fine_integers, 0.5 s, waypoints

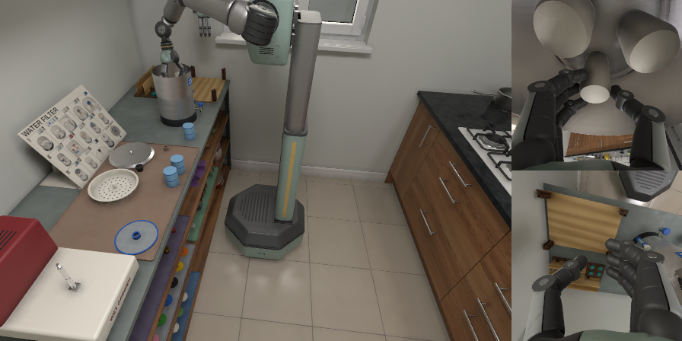R 438 -404 1221, 0 -1 -100, -28 96 -1, 25, tips 0 -23 145, 23 21 147, 0 21 146, -23 20 146. L 522 -58 1082, -16 21 -96, -76 -65 -1, 40, tips 0 27 144, 23 -20 145, 0 -30 147, -23 -19 145. Base. Camera -24 1314 1723, 6 -75 -66, -99 -11 3
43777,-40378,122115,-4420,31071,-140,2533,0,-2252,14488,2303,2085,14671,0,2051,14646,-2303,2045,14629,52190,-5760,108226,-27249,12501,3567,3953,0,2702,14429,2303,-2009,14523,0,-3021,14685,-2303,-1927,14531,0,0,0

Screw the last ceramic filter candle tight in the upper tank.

43799,-40347,122115,-4542,31092,-153,2527,0,-2227,14499,2303,2059,14658,0,2058,14632,-2303,2077,14639,51814,-6003,108026,-25468,15508,3420,2595,0,459,13650,2303,-1271,14318,0,-1130,14186,-2303,-1357,14391,29,-4,6
